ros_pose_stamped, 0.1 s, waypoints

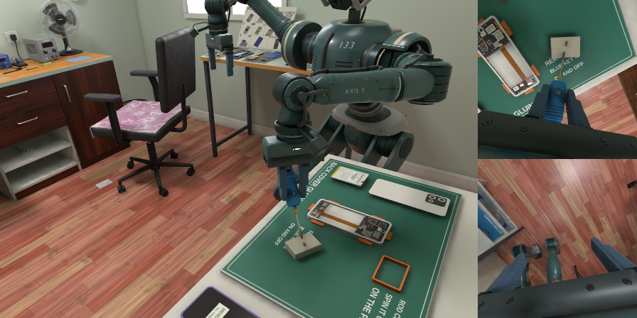R 398 -252 193, 0 0 -100, 0 -100 0, 110. L 591 361 91, 4 9 -100, 92 -40 0, 29. Base. Camera 967 781 492, -45 -75 -49, -84 54 -5
right_pose: {position: {x: 0.3981, y: -0.2515, z: 0.1931}, orientation: {x: -1.000, y: 0.000, z: 0.000, w: 0.001}}
right_gripper: {position: 0.1100}
left_pose: {position: {x: 0.5905, y: 0.3614, z: 0.0913}, orientation: {x: -0.836, y: -0.547, z: -0.040, w: 0.026}}
left_gripper: {position: 0.0291}
base: {forward: 0.0000, left: 0.0000, turn_left: 0.000}

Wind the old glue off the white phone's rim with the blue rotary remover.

right_pose: {position: {x: 0.3981, y: -0.2515, z: 0.1931}, orientation: {x: -1.000, y: 0.001, z: -0.001, w: 0.001}}
left_pose: {position: {x: 0.5905, y: 0.3614, z: 0.0913}, orientation: {x: -0.836, y: -0.546, z: -0.041, w: 0.027}}
left_gripper: {position: 0.0000}
base: {forward: 0.0003, left: -0.0005, turn_left: -0.001}
